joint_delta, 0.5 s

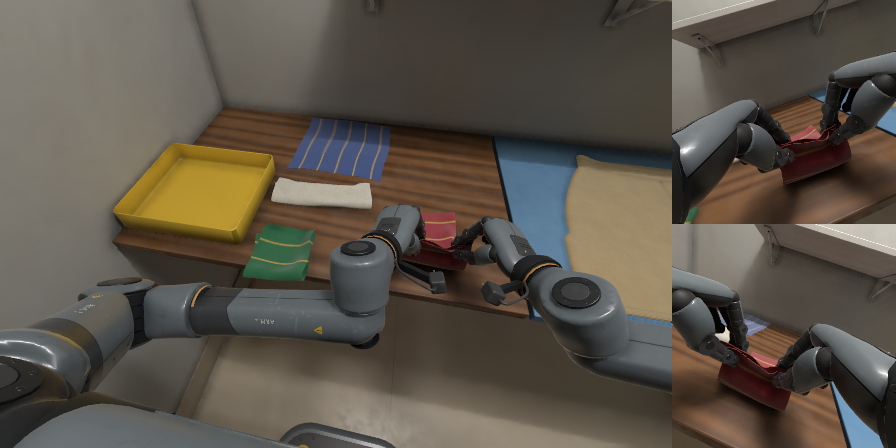R joints 69 93 -111 137 -31 -39 142, 484 -146 94, 35 38 -86, 93 0 38, 0, tips 17 35 125, 24 52 125, 6 49 126, -14 43 56. L joints 31 35 -68 126 -16 -72 94, 482 -65 96, 34 -39 -85, -93 -1 -37, 0, tips 17 -37 124, 24 -52 125, 6 -50 125, -14 -43 56. Torso joints 597. Base. Head 11 50. Camera 125 15 547, 62 13 -77, 20 -98 0

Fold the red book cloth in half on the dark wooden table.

R698472452487990586236501t502526491i499487495m500488494r500500500 L577471615467809434423501t502478492i499514494m500512493r500500500 T499 B500500500
